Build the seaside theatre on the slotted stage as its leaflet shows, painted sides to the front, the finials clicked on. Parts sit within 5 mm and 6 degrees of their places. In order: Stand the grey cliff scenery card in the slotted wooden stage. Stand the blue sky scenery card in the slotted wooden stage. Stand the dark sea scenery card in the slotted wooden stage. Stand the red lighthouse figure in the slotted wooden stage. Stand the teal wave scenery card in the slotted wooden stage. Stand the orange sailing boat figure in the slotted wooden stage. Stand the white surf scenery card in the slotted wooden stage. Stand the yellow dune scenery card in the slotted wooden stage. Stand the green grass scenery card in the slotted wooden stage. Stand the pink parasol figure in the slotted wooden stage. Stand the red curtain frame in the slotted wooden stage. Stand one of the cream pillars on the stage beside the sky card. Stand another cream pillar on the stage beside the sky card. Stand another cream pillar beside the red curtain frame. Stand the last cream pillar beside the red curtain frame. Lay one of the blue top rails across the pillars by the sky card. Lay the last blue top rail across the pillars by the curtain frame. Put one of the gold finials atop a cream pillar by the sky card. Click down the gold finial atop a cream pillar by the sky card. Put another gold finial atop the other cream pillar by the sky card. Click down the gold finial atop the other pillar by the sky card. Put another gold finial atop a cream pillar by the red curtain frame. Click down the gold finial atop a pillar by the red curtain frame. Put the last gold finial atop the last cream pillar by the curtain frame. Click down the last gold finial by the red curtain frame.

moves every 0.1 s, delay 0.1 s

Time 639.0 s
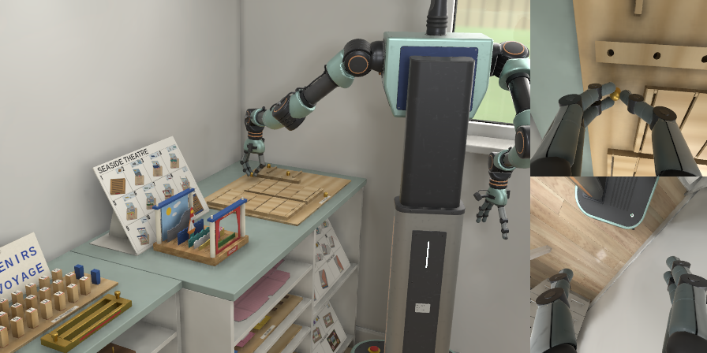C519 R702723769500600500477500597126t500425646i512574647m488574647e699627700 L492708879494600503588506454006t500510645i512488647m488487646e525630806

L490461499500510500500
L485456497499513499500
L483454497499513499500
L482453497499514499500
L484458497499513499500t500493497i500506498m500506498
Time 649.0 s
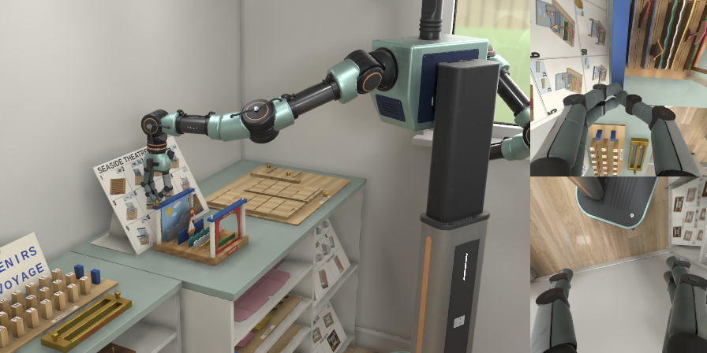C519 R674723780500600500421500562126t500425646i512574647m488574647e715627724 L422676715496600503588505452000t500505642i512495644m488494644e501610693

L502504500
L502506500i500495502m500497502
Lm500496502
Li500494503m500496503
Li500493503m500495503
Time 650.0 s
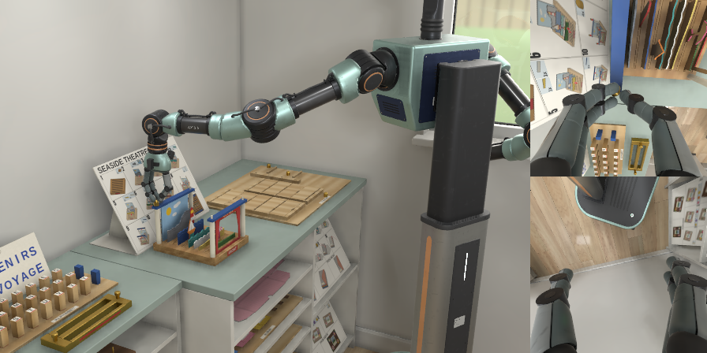C519 R674723780500600500421500562126t500425646i512574647m488574647e715627724 L422676715495600503588506452000t500508646i512495645m488494646e501611693

L501510500t500495498i500501500m500503499
L502513500t500495497
L502515500
L502517499
hold
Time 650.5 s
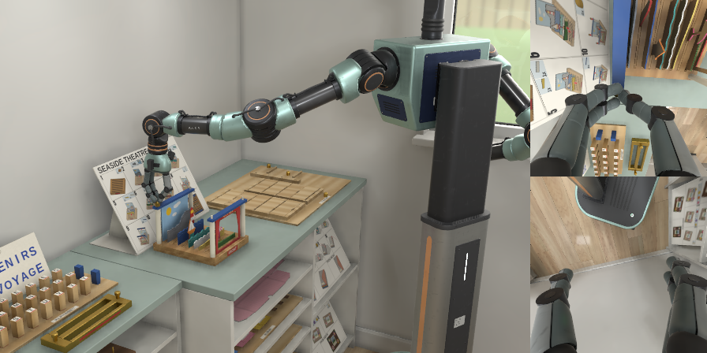C519 R675723780500600500421500562126t500425646i512574647m488574647e715627724 L422676715494600503587506452000t500508645i512497644m488495645e501611694

L501515500
L501510500
L501506500
L501505500
hold
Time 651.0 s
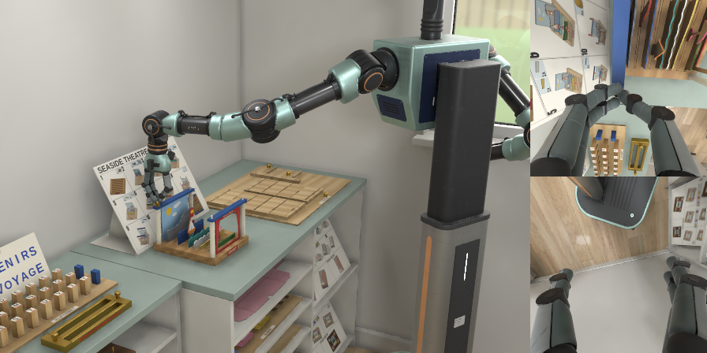C519 R674723780500600500421500562126t500425646i512574647m488574647e715627724 L422676715495600503588506452000t500507645i512496645m488495645e501611693

hold
L502501500
L501497500t500494497i500502499m500504499
Lt500493497
L501497500i500503499m500505498
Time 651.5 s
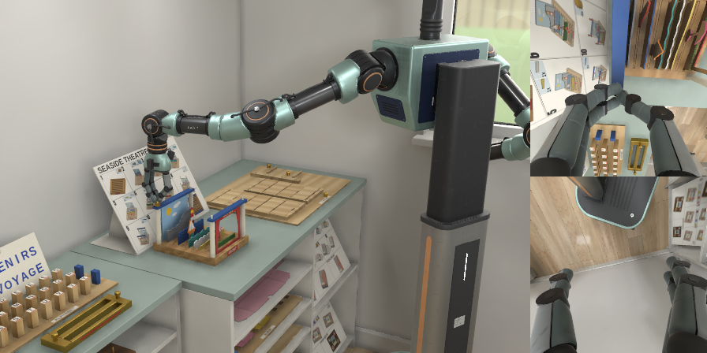C519 R674722780500600500421500562126t500425646i512574647m488574647e715627724 L422676715496600503588505452000t500505644i512496645m488496645e501610693

Lt500493497i500504499
Lt500493497m500505498
Lt500492496i500506497m500506497
Lt500491496i500506497m500507497
Lt500491495i500507497m500507497
Lt500493496i500504498m500505498
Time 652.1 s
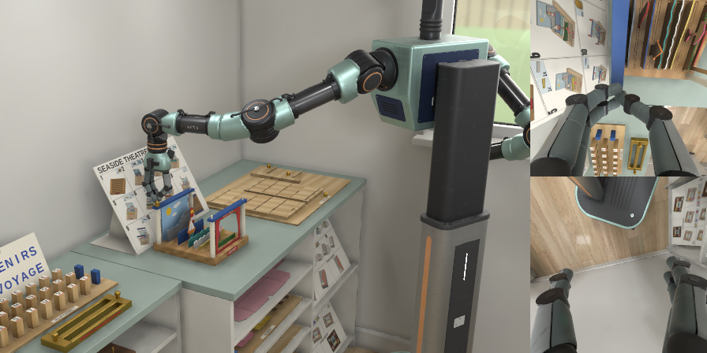C519 R674722780500600500421500562126t500425646i512574647m488574647e715627724 L422675715496600503588505452000t500503644i512497645m488497645e501610692

Lt500503499i500496500m500496500
L501497500t500515502i500486502m500486502
L501496500t500518502i500483502m500483502
L501491500
L502484500
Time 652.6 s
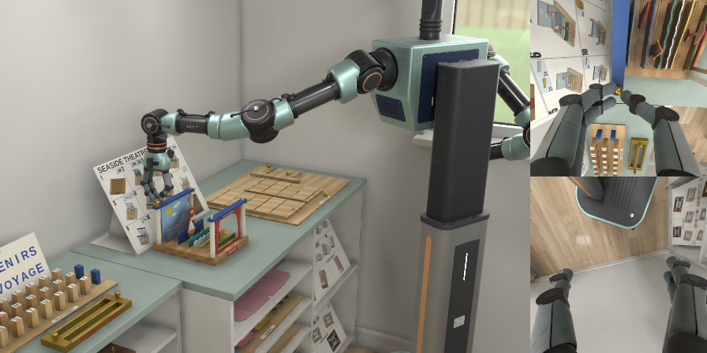C519 R674723780500600500421500562126t500425646i512574647m488574647e715627724 L422674715496600503588505452017t500518645i512484646m488484647e501610692

L503483502500498500500m500497500
L506487506500493500500
L511494513500488500500
L516498520500484499500
L519502525500483499500
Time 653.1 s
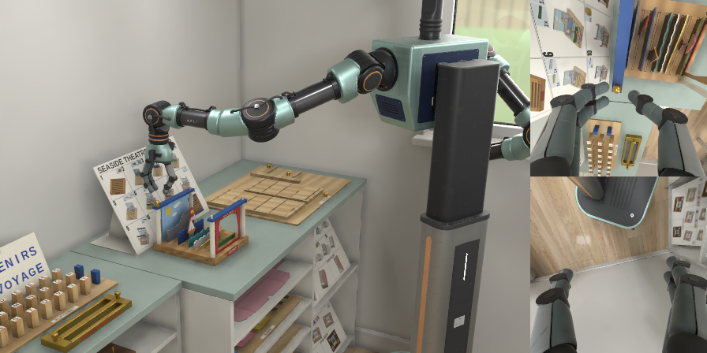C519 R674723780500600500421500562126t500425646i512574647m488574647e715627724 L425669718496600502593505463026t500522645i512479647m488479647e502609688

L520503528500483499500
L520503527500483499500
L520502526500482499500
L519502525500483499500
L519502525500484499500
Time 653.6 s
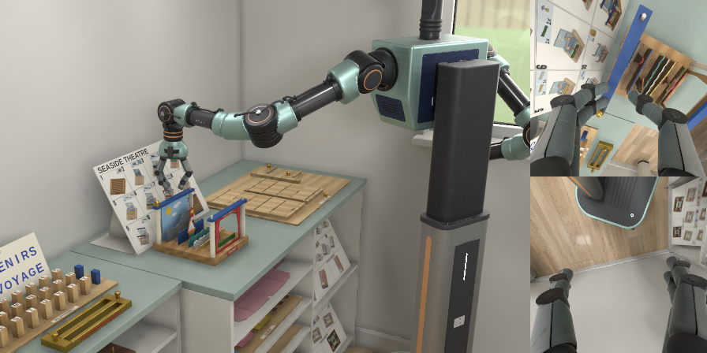C519 R674723780500600500421500562126t500425646i512574647m488574647e715627724 L435671732497600501600503494026t500522645i512479647m488479647e504614690

L517500521500487499500
L514500518500491500500
L509500512500495500500
hold
hold
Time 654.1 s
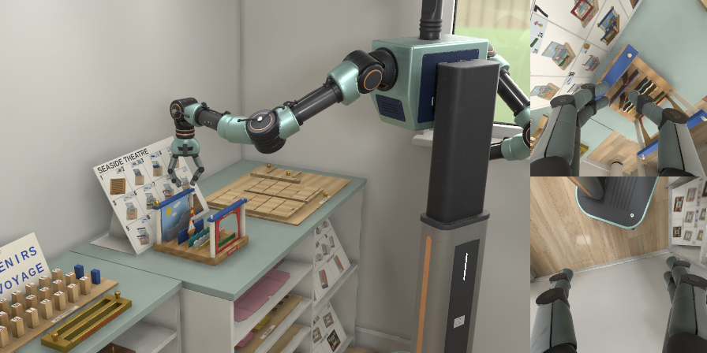C519 R674723780500600500421500562126t500425646i512574647m488574647e715627724 L441672741498600500599502511026t500522645i512479647m488479647e505618692

hold
B501500497
B503499489
B505498476
B508497462
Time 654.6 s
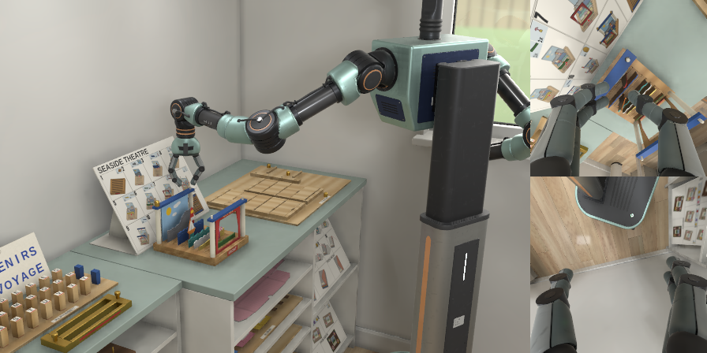C519 R675722780500600500423500563126t500425646i512574647m488574647e715627722 L441672745498600500600502509026t500522645i512479647m488479647e504618698

B510496451
B513495441
B515494432
B516494427
B516494423
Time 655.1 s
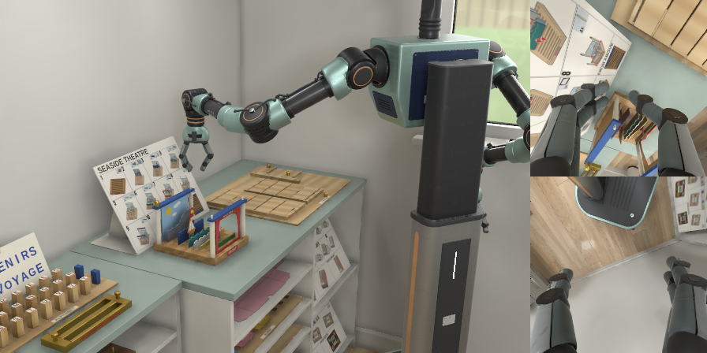C519 R684723777500600500437500578126t500425646i512574647m488574647e711627712 L448672790498600501599502488026t500522645i512479647m488479647e500618733

B516494419
L502498499 B516493421
B516493423
B516494428
B514495434
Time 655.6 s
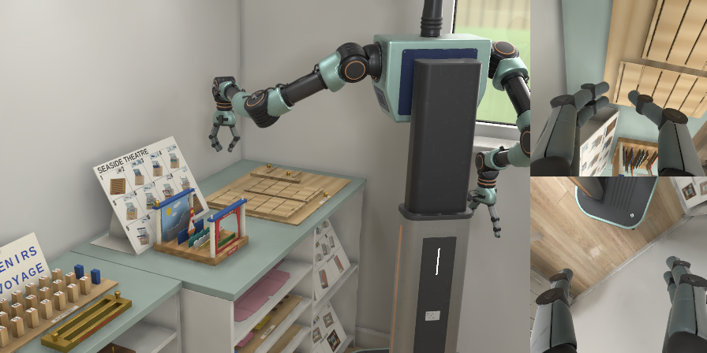C519 R695723770500600500461500592126t500425646i512574647m488574647e702627699 L472672848498600501592502461026t500522645i512479647m488479647e506618779

B512496444
B509496456
B507497467
B504499480
hold
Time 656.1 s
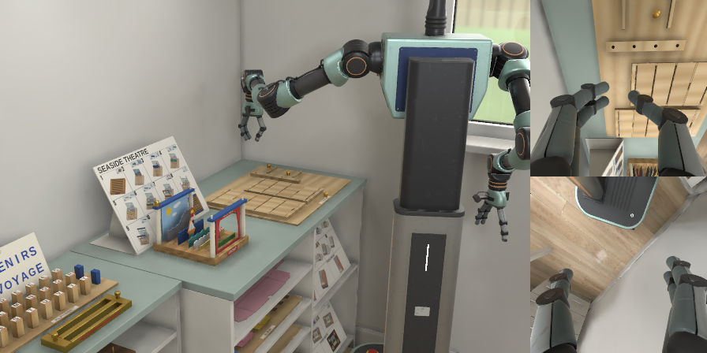C519 R701723764500600500477500597126t500425646i512574647m488574647e697626694 L495672879498600501584502446026t500522645i512479647m488479647e514618802

hold
hold
hold
hold
L509504503500498500500
